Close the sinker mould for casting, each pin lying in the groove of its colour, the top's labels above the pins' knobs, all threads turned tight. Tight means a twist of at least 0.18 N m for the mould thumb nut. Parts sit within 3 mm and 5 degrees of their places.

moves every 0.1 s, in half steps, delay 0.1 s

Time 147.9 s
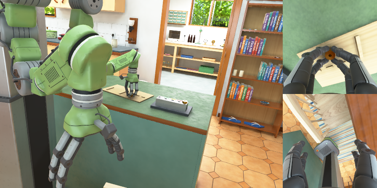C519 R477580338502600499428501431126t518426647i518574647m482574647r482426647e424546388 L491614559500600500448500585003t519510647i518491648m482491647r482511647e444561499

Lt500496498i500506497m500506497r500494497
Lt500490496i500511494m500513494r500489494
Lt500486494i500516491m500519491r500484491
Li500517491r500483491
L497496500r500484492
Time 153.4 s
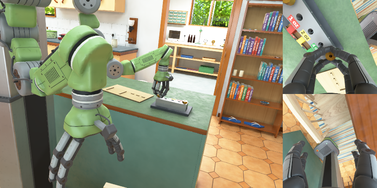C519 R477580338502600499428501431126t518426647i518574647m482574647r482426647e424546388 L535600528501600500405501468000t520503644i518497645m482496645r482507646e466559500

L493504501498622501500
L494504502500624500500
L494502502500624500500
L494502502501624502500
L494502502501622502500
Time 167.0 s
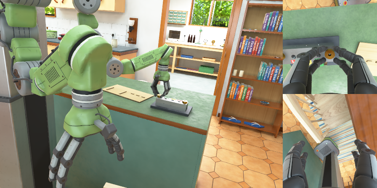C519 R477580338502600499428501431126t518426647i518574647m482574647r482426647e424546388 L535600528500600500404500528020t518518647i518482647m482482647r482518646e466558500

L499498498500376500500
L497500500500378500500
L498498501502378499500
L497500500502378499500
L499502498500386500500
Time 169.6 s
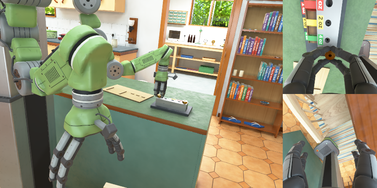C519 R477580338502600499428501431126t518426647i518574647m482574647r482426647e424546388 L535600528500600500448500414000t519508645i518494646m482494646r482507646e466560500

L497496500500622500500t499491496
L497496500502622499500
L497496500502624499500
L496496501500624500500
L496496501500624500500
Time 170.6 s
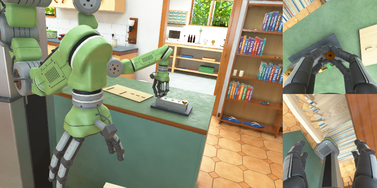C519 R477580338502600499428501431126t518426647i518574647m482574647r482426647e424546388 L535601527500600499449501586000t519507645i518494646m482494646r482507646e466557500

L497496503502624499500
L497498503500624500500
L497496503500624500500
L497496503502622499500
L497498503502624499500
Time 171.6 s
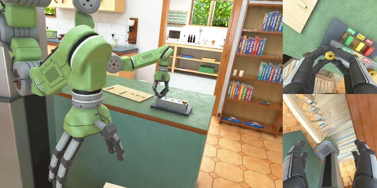C519 R477580338502600499428501431126t518426647i518574647m482574647r482426647e424546388 L535601528499600499600501493000t519507645i518494646m482494646r482507646e465552500

L498496501500624500500
L498496501500624500500
L500496500499624498500
L499496498499624498500
L497496500500616500500t499491496
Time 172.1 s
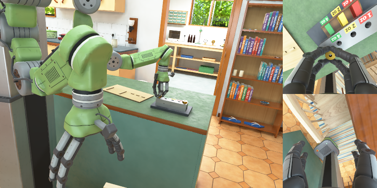C519 R477580338502600499428501431126t518426647i518574647m482574647r482426647e424546388 L535601528499600500540500408000t519507645i518495646m482494646r482507646e464548499

L499498498500574500500
L497498500500530500500
Lt499493497i500514493m500512494r500487494
Lt499494498i500512494m500510495r500488495
Li500513494m500511495
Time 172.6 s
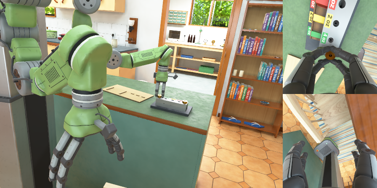C519 R477580338502600499428501431126t518426647i518574647m482574647r482426647e424546388 L535601528500600500486500401000t519507646i518494646m482494646r482507646e464546499

Lt499498498i500507496m500506496r500493496
Lt499505500i500496499m500496499r500503499
L497496497500498500500t499510501i500489500m500489501r500510500
L497492497500490500500t499511502i500488501m500488502r500511501
L497492500500452500500t499509501i500488501m500489501r500510501
L498496501500408500500t500503500i500494500m500495500r500505500
L498500501500384500500i500499500m500499500r500501500
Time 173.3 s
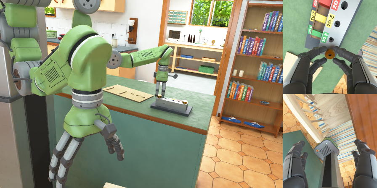C519 R477580338502600499428501431126t518426647i518574647m482574647r482426647e424546388 L535600528500600500499500400019t518518647i518483647m482483647r482517647e464547499

L500500500502378499500t500499500m500501500r500499500
L497500500502378499500t500499500
L497498500500376500500
L497498500500376500500
L499498498500376500500
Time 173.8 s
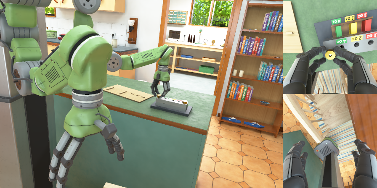C519 R477580338502600499428501431126t518426647i518574647m482574647r482426647e424546388 L535600528500600500587500450020t518518646i518482647m482482646r482518646e464550499

L499498498500376500500
L500498500500378500500
L498500501500378500500
L497500500500378500500
L497498500500376500500
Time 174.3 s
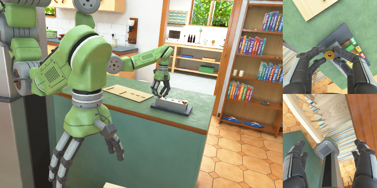C519 R477580338502600499428501431126t518426647i518574647m482574647r482426647e424546388 L535600528500600500584500554020t518518646i518482647m482482646r482518646e465553500

L497498500500376500500
L499498498500378500500
L499498498500378500500
L497498500500378500500
L498500501500376500500
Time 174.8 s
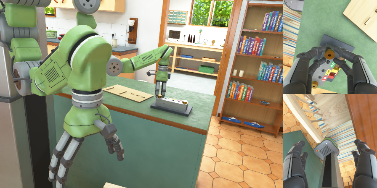C519 R477580338502600499428501431126t518426647i518574647m482574647r482426647e424546388 L535600528500600500492500600020t518518646i518482647m482482646r482518646e466556500

L498500501500376500500
L499498498500378500500
L499498498500376500500
L497498500500376500500
L497500500500376500500
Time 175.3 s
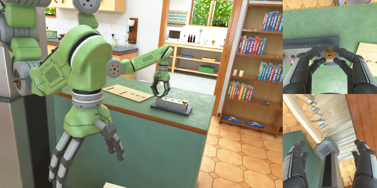C519 R477580338502600499428501431126t518426647i518574647m482574647r482426647e424546388 L535600528500600500408500538020t518518646i518482647m482482646r482518646e466558500

L497498500500376500500
L497498500500378500500
L498498501502376499500
L497502500500378500500
L499502498499384498500
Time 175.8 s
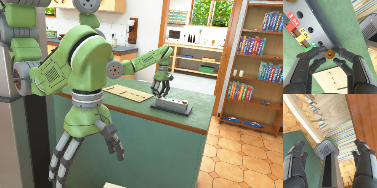C519 R477580338502600499428501431126t518426647i518574647m482574647r482426647e424546388 L535600528500600500423500436020t518518646i518482647m482482646r482518646e466560500

L499502498500426500500
L499500498500470500500
L497498500
hold
Lt500498500i500503500m500502500r500498500
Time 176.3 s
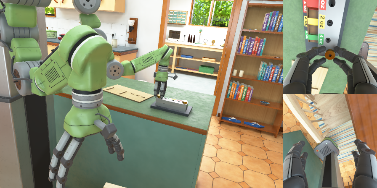C519 R477580338502600499428501431126t518426647i518574647m482574647r482426647e424546388 L535601528500600500469500405020t518518646i518482647m482482646r482518646e467560500

Lt500495500i500505500m500505500r500495500
hold
Lt500495500i500505500m500505500r500495500
Lt500495500i500505500m500505500r500495500
Lt500501500i500505500m500505500r500495500
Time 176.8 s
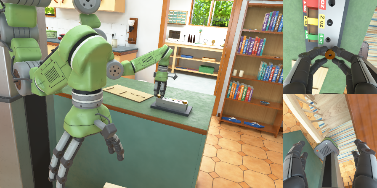C519 R477580338502600499428501431126t518426647i518574647m482574647r482426647e424546388 L535601528500600500468500405011t518513647i518487647m482487647r482513646e466560500

Lt500502500i500505500m500505500r500495500
Li500500499m500505500r500495500
Lm500505500r500499500
Lt500495498i500507497m500505497r500494497
Lt500491497i500513496m500509495r500489495
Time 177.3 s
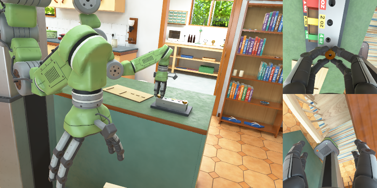C519 R477580338502600499428501431126t518426647i518574647m482574647r482426647e424546388 L535601528500600500468500405009t519514647i518489647m482493647r482509647e466560500

Lt500491497i500514495m500510494r500488494
L499498498502508499500
L499498498502548499500i500513495r500489495
L499496498500592500500
L497496500500616500500t499494498r500489495
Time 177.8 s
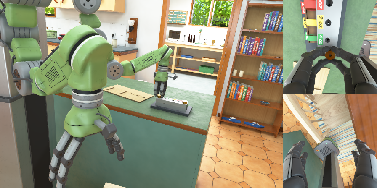C519 R477580338502600499428501431126t518426647i518574647m482574647r482426647e424546388 L535601528500600501456501410001t519509645i518492646m482495645r482507646e466560500

L497498500500622500500t499493497i500514493m500511495r500487494
L497498500500624500500t499492496i500516492m500513494r500486493
L497498500500624500500i500517492m500514493r500485492
L497496500500624500500i500516492
L497496500500624500500r500485493
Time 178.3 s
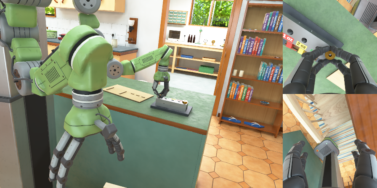C519 R477580338502600499428501431126t518426647i518574647m482574647r482426647e424546388 L535601528500600500400500494000t519508645i518492646m482495645r482507646e466559500

L496496501500624500500
L496496501500624500500
L496496501502624499500
L496496501502622499500
L496496501500622500500
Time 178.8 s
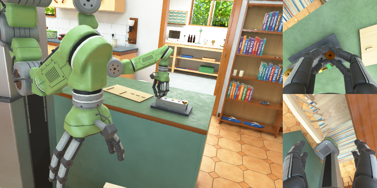C519 R477580338502600499428501431126t518426647i518574647m482574647r482426647e424546388 L535601528500600499458501591000t519508645i518492646m482495645r482507646e465557500

L496496501500624500500
L497496503502624499500
L497496503502622499500
L497496503502622499500
L497496503502624499500
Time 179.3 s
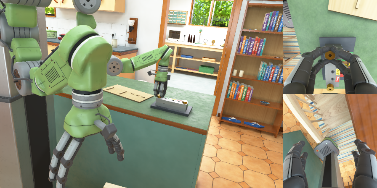C519 R477580338502600499428501431126t518426647i518574647m482574647r482426647e424546388 L535601527500600499552501586000t519508645i518493646m482495645r482507646e465555500

L497496503502624499500
L498496504500624500500
L498496504500624500500
L500496503502624499500
L500496503502624499500
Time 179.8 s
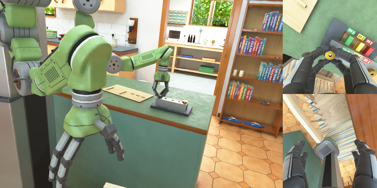C519 R477580338502600499428501431126t518426647i518574647m482574647r482426647e424546388 L535601527499600499600501494000t519508645i518493646m482495645r482507646e465552500

L498494501502624499500
L498496501500624500500
L498496501500624500500
L498494501499624498500
L500496500499616498500
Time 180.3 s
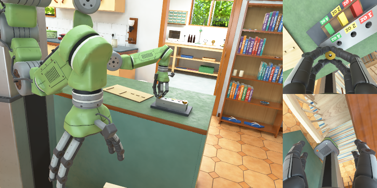C519 R477580338502600499428501431126t518426647i518574647m482574647r482426647e424546388 L535601528499600500540501409000t519509645i518493646m482495645r482507646e464549499

L499496498500574500500
L499494498502530499500
Lt500494498i500513494m500511495r500487494
hold
Lt500496498i500510495m500508496r500490495
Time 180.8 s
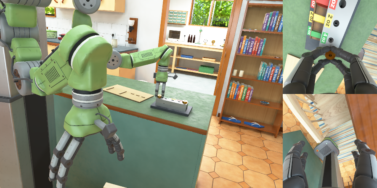C519 R477580338502600499428501431126t518426647i518574647m482574647r482426647e424546388 L535601528500600501486501401000t519509645i518493646m482495645r482507646e464547499

Lt499499499i500506497m500503498r500495497
Lt499505500i500497499m500494500r500504499
L499494498t499508501i500491500m500488501r500509500
L499492498500490500500t499508501i500490500m500487501r500510500
L497494500500452500500t500506501i500491501m500489501r500509501
L497500500500412500500t500502501i500496501m500496501r500504501
L497502500498390501500
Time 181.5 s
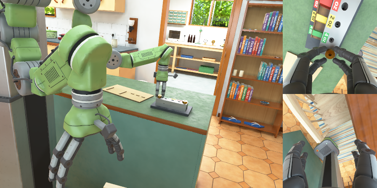C519 R477580338502600499428501431126t518426647i518574647m482574647r482426647e424546388 L535600528500600501500501400018t518518646i518483646m482482646r482517646e464547499

L497500500500382500500m500501500r500499500
L498498501500382500500
L497498500500382500500
L497498500500380500500
L497498500500382500500
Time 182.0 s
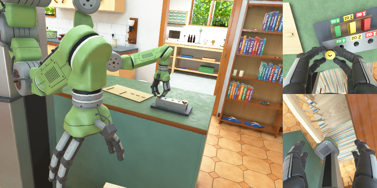C519 R477580338502600499428501431126t518426647i518574647m482574647r482426647e424546388 L535600528500600500585500447020t518518647i518482647m482482647r482518647e465550499

L499498498500382500500
L500498500500382500500
L497500500500382500500
L498498501500382500500
L497498500500380500500
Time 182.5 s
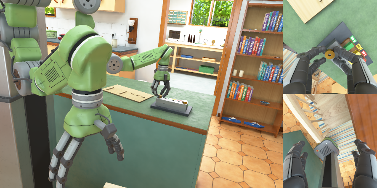C519 R477580338502600499428501431126t518426647i518574647m482574647r482426647e424546388 L535600528500600500588500547020t518518647i518482647m482482647r482518647e465553500

L500498500500382500500
L499500498500382500500
L499498498500380500500
L497498500500380500500
L497498500500382500500
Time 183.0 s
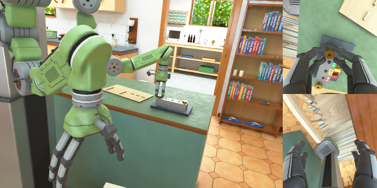C519 R477580338502600499428501431126t518426647i518574647m482574647r482426647e424546388 L535600528500600500503500600020t518518647i518482647m482482647r482518647e465556500

L497502500500382500500
L498502501500390500500
L498502501500428500500
L497500500500470500500
L499498498
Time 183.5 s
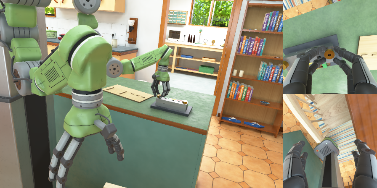C519 R477580338502600499428501431126t518426647i518574647m482574647r482426647e424546388 L535601528500600500422500562020t518518647i518482647m482482647r482518647e466558500

hold
Lt500488499i500509500m500508500r500491500
Lt500485497i500513497m500513497r500487497
Lt500487497i500514496m500513497r500487497
Lt500490496i500510496m500510497r500491497
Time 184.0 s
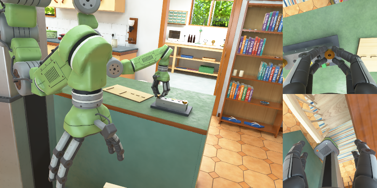C519 R477580338502600499428501431126t518426647i518574647m482574647r482426647e424546388 L535600528500600500420500560005t518509646i518488647m482488646r482512646e466558500

Lt500488494i500515494m500513495r500489496
Lt500485492i500516492m500515493r500485493
Lt499484491i500516492m500516492r500484492
Lt498484491i500516492m500516492
Lt498488493m500516492r500484492
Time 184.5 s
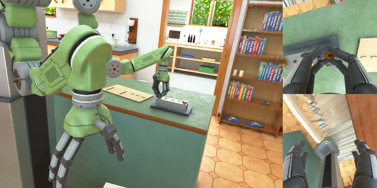C519 R477580338502600499428501431126t518426647i518574647m482574647r482426647e424546388 L535601528500600500420500561000t520502644i518491645m482493645r482507645e466558500

Lt498496498i500510496
hold
hold
hold
L498498501500544500500t498499499i500506497m500507496r500493496
L498498501500590500500m500511495r500490495
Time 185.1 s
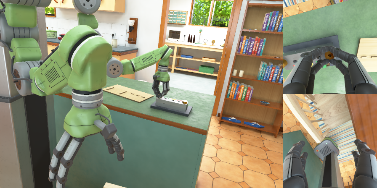C519 R477580338502600499428501431126t518426647i518574647m482574647r482426647e424546388 L535601528500600500420500560000t519503644i518491646m482493645r482506645e466558500

L498498501500614500500t497498498m500514493r500487493
L498498501500614500500t496497497i500511495m500516491r500484491
L498498501500616500500t496496497i500515493
L498496501500616500500t495495498i500509497
L498496501500616500500
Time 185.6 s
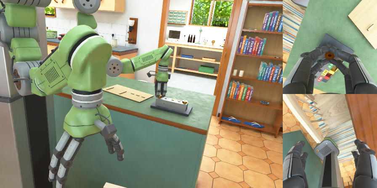C519 R477580338502600499428501431126t518426647i518574647m482574647r482426647e424546388 L535601528500600500509500600000t518505644i518493645m482493645r482507644e466556500

L498496501500606500500t500497500i500507497m500506498r500495498
L497496500500570500500t500496499i500507497m500510496r500491496
Lt500495498i500506497m500514494r500488494
Lm500515493r500485493
L498498501499500498500t499496498m500516491r500484492
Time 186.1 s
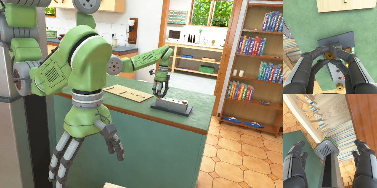C519 R477580338502600499428501431126t518426647i518574647m482574647r482426647e424546388 L535601528499600500564501577000t519504645i518491646m482493645r482507645e465554500

Lt498496497
hold
L497498500502504499500t498499499i500509496m500507497r500493497
L498496501502522499500t497498499i500507497m500510495r500490495
L498496501500540500500t496497499i500509496m500514493r500486493
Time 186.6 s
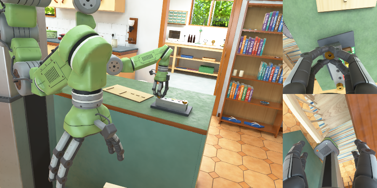C519 R477580338502600499428501431126t518426647i518574647m482574647r482426647e424546388 L535601528500600500565500576000t519504644i518491645m482493645r482507645e465555500

L498498501500552500500t496496498i500513494m500516491r500484491
L498498501500550500500t496495498i500510496
L498498501500534500500t496495498i500508497
hold
hold
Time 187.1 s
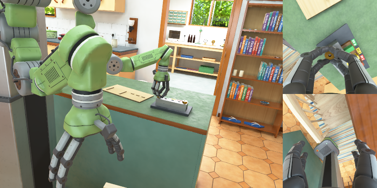C519 R477580338502600499428501431126t518426647i518574647m482574647r482426647e424546388 L535601528500600500588500547000t518503644i518491646m482493645r482507645e465553500

hold
L497496500500522500500
L497496500500544500500
L497498500500554500500
L497496500500550500500t500500499i500507497m500505498r500494497
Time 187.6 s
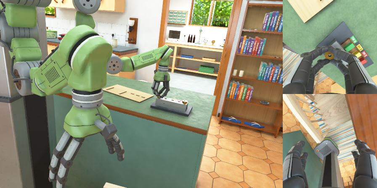C519 R477580338502600499428501431126t518426647i518574647m482574647r482426647e424546388 L535601528500600500594501534000t519502644i518491646m482494644r482507645e465553500

L497496500500534500500m500507497r500491497
Lm500509496r500487495
L498496501t498501499m500510495
Lt496501499m500510495r500486493
L500496503502504499500t495501500m500509495r500485492
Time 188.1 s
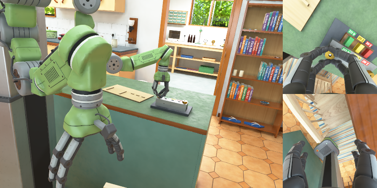C519 R477580338502600499428501431126t518426647i518574647m482574647r482426647e424546388 L535601527499600500599501511000t520503643i518490646m482498643r482506645e465552500

L500496503502522499500
L500496503500542500500
L500496503500552500500t498499501m500499499r500495497
L498496501500552500500t497499502r500493496
L498496501500536500500t495500502m500498499r500490494
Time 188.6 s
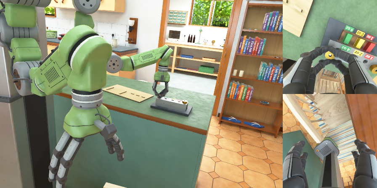C519 R477580338502600499428501431126t518426647i518574647m482574647r482426647e424546388 L535601527499600500599501488000t520502643i518490646m482498643r482506644e465552499

Lt493502502m500496501r500486492
Lt492504501m500494503r500484492
Lt492507500m500492504r500484492
L498498501500506497500
L498498501500524497500
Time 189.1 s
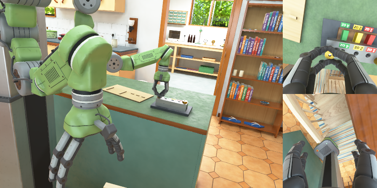C519 R477580338502600499428501431126t518426647i518574647m482574647r482426647e424546388 L535601527499600500596501473000t520500644i518489646m482499642r482506644e465551500

L498500501500544500500
L498500501500554500500
L498500501500552500500
L497500503500536500500t499505504m500497502r500495499
Lt499508506i500512495m500496503r500496498
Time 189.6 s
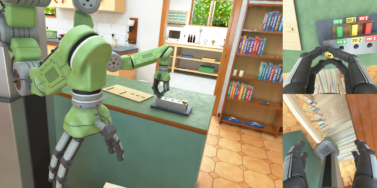C519 R477580338502600499428501431126t518426647i518574647m482574647r482426647e424546388 L535600527500600500583500444000t519500642i518490646m482498642r482507645e465550499

L497504503t498511507i500516493m500496504
Lt497514508i500513495m500494504
L498506501500506500500t497516508i500510496m500493504
L498508501500522500500t496517507i500508496m500491504
L500508500500542500500
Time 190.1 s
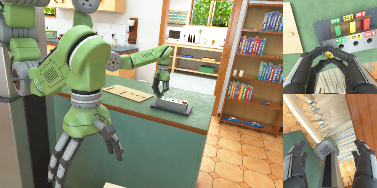C519 R477580338502600499428501431126t518426647i518574647m482574647r482426647e424546388 L535599528500600500578500437000t519501644i518490647m482499643r482511646e464550499

L500508500498554501500e501502502
L500508500498554501500
L498508501500536503500
hold
hold
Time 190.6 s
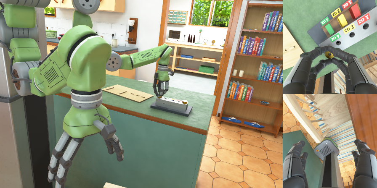C519 R477580338502600499428501431126t518426647i518574647m482574647r482426647e424546388 L535599528501600501551500414000t519502644i518490646m482500643r482511646e464550499

hold
Lt500500499i500504498m500499500r500496498
Lt500499500i500499500m500501500r500499500
L498508501498500501500t500502500m500498500r500502500
Lt500503501i500498500m500497501r500502500
L498508501t500504501i500498500m500496501r500502500
Lt500505501r500502499
Lt499516503i500493500m500485504r500507500
Lt499522504i500493500m500478505r500507500
